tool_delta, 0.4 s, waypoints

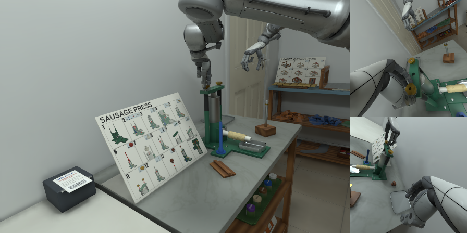R 432 148 1307, 0 100 0, -100 0 -8, 45, tips 14 20 134, 25 81 135, 7 81 135, -11 43 71. L 123 168 988, 0 100 -1, -29 -1 -96, 30, tips 15 -27 134, 26 -73 136, 7 -72 136, -11 -47 60. Base. Camera 1202, -2 30 96, 100 7 0

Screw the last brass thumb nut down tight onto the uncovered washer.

R499501501500500500499t500500500i500500500r500500500 L501500500500501424509t499503500i500495500m500494500r500503510 B500500500
